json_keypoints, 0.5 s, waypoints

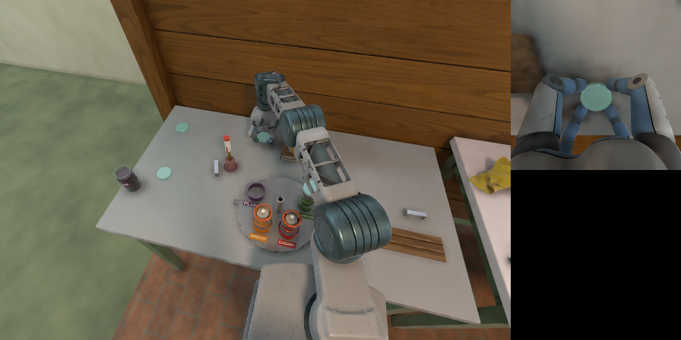R 696 303 18, 0 0 -100, 71 71 0, 54, tips 0 -35 158, 37 0 158, 0 37 158, -37 0 157. Base. Camera 10 180 757, 56 13 -82, 23 -97 0
{"arm": {"points": [696.2, 303.0, 138.2, 670.0, 277.2, 18.2, 722.0, 329.4, 18.3], "thumb": [0.0, -35.1, 158.0], "index": [37.0, 0.0, 157.6], "middle": [0.0, 37.5, 157.8], "ring": [-36.9, 0.0, 157.5]}, "base": [0.0, 0.0, 0.000]}

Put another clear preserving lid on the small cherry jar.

{"arm": {"points": [696.3, 303.2, 170.2, 676.4, 283.7, 50.2, 715.9, 323.4, 50.3], "thumb": [0.0, -25.1, 154.7], "index": [22.9, 0.0, 152.9], "middle": [0.0, 22.3, 153.1], "ring": [-23.2, 0.0, 152.8]}}
